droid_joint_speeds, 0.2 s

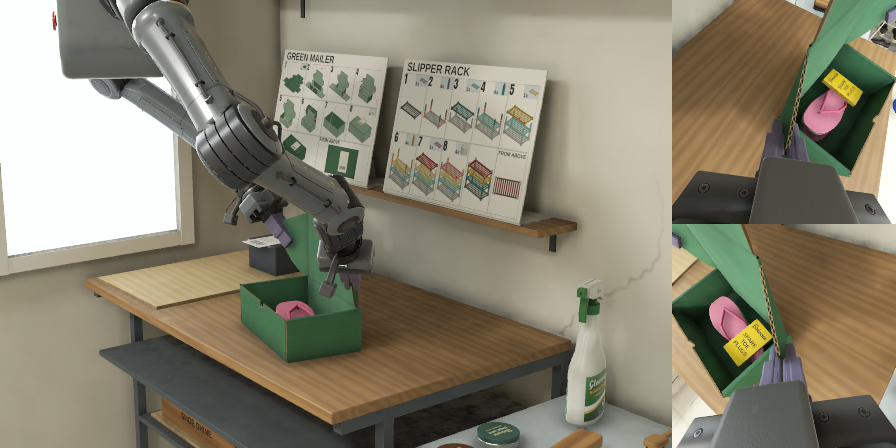R joints 26 47 -69 97 -24 -7 38, 412 -90 163, 28 68 -68, 92 -40 -2, 5. L joints -20 56 -24 106 -22 -3 32, 353 257 161, 48 -55 -68, -74 -67 3, 6. Torso joints 681. Base. Camera -10 -1869 695, 21 95 -23, 98 -22 0

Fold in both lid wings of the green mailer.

[-0.39, 0.01, 0.09, 0.33, 0.58, -0.61, 0.21, 1.00, -0.41, -0.23, 0.10, 0.32, 0.62, -0.59, 0.09, 1.00, 0.000, 0.000, 0.000, 0.00]
